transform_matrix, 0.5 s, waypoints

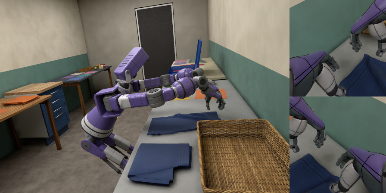R 735 -62 112, -5 11 -99, 97 25 -2, 55, tips 15 12 125, 21 82 125, 4 82 125, -13 83 121. L 736 67 113, -5 -10 -99, -97 26 2, 56, tips 15 -11 124, 21 -82 125, 4 -83 125, -13 -82 122. Base. Camera 612 -1372 608, -23 93 -28, 97 21 -12
right matrix: -0.251 0.967 -0.048 0.735 0.961 0.255 0.109 -0.062 0.117 -0.019 -0.993 0.112; gripper: 0.055; thumb: 0.015 0.012 0.125; index: 0.021 0.082 0.125; middle: 0.004 0.082 0.125; ring: -0.013 0.083 0.121
left matrix: -0.253 -0.966 -0.045 0.736 -0.961 0.257 -0.104 0.067 0.112 0.017 -0.994 0.113; gripper: 0.056; thumb: 0.015 -0.011 0.124; index: 0.021 -0.082 0.125; middle: 0.004 -0.083 0.125; ring: -0.013 -0.082 0.122
base: 0.000 0.000 0.000

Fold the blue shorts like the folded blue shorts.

right matrix: -0.251 0.967 -0.048 0.750 0.961 0.255 0.108 -0.057 0.117 -0.019 -0.993 0.022; gripper: 0.056; thumb: 0.015 0.011 0.125
left matrix: -0.253 -0.966 -0.046 0.750 -0.961 0.256 -0.104 0.068 0.112 0.017 -0.994 0.023; thumb: 0.015 -0.012 0.124; index: 0.021 -0.083 0.125; ring: -0.013 -0.083 0.122
